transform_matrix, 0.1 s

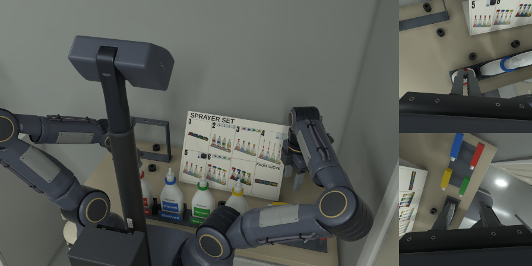R 298 -378 1138, 0 0 -100, -89 -46 0, 52. L 323 151 1083, 47 -17 -87, -34 -94 0, 7. Base. Camera -577 -304 1891, 80 20 -57, 24 -97 -1
right matrix: 0.462 -0.887 0.002 0.298 -0.887 -0.462 0.001 -0.378 0.000 -0.002 -1.000 1.138; gripper: 0.052
left matrix: 0.814 -0.345 0.467 0.323 -0.299 -0.939 -0.173 0.151 0.498 0.001 -0.867 1.083; gripper: 0.007
base: 0.000 0.000 0.000

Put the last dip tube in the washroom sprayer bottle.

right matrix: 0.462 -0.887 0.001 0.298 -0.887 -0.462 0.001 -0.378 -0.001 -0.002 -1.000 1.138
left matrix: 0.814 -0.345 0.468 0.323 -0.298 -0.939 -0.172 0.151 0.498 0.001 -0.867 1.082; gripper: 0.047
